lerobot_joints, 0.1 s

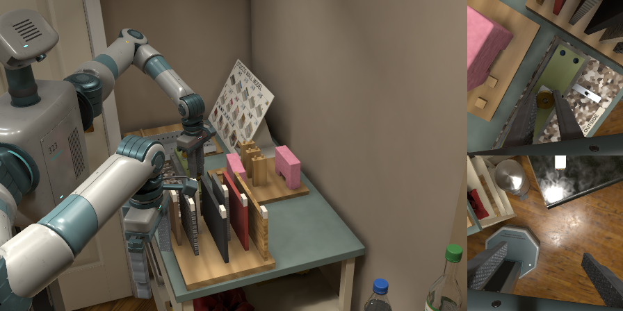R joints 109 59 -87 130 -71 98 -108, 439 -281 380, 0 0 -100, 0 -100 0, 128. L joints 80 96 -108 134 -110 70 -161, 313 488 106, 0 0 -100, -38 -92 0, 28. Torso joints 836. Base. Camera 785 -1100 1146, -18 84 -51, 98 19 -4
{"right_j1.pos": 108.7, "right_j2.pos": 58.9, "right_j3.pos": -87.4, "right_j4.pos": 129.6, "right_j5.pos": -70.6, "right_j6.pos": 97.9, "right_j7.pos": -107.7, "right_grip.pos": 100, "left_j1.pos": 79.9, "left_j2.pos": 96.0, "left_j3.pos": -107.7, "left_j4.pos": 133.9, "left_j5.pos": -109.5, "left_j6.pos": 69.6, "left_j7.pos": -161.2, "left_grip.pos": 22, "t1.pos": 835.7, "forward.pos": 0.0, "left.pos": 0.0, "turn_left.pos": 0.0}

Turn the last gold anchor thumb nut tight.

{"right_j1.pos": 108.3, "right_j2.pos": 59.0, "right_j3.pos": -87.3, "right_j4.pos": 129.7, "right_j5.pos": -70.9, "right_j6.pos": 97.9, "right_j7.pos": -107.7, "right_grip.pos": 100, "left_j1.pos": 84.7, "left_j2.pos": 96.0, "left_j3.pos": -112.4, "left_j4.pos": 133.9, "left_j5.pos": -109.8, "left_j6.pos": 70.0, "left_j7.pos": -165.7, "left_grip.pos": 0, "t1.pos": 837.3, "forward.pos": -0.2, "left.pos": 0.1, "turn_left.pos": 0.0}
